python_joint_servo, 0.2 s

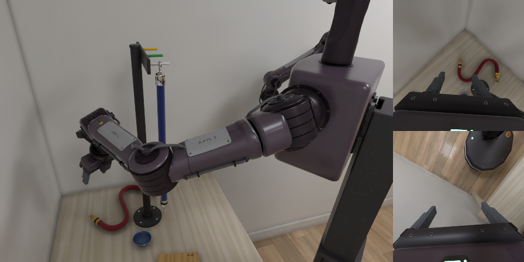R joints -44 110 11 119 -53 -2 128, 352 -372 260, 0 0 -100, 0 100 0, 110. L joints 62 48 -60 67 -64 -26 -81, 664 364 297, 41 4 -91, 9 -100 0, 65. Torso joints 873. Base. Camera -68 750 902, 52 -70 -48, -79 -61 3
right.servo_j([-0.764, 1.925, 0.197, 2.073, -0.925, -0.043, 2.230])
right.gripper.move(0.110)
left.servo_j([1.080, 0.841, -1.052, 1.170, -1.111, -0.453, -1.420])
left.gripper.move(0.065)
torso.move(0.873)
base.move(0.000, 0.000, 0.000)

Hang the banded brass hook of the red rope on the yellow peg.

right.servo_j([-0.749, 1.914, 0.187, 2.081, -0.931, -0.050, 2.226])
left.servo_j([1.075, 0.851, -1.049, 1.189, -1.113, -0.455, -1.411])
base.move(0.013, 0.006, -0.032)
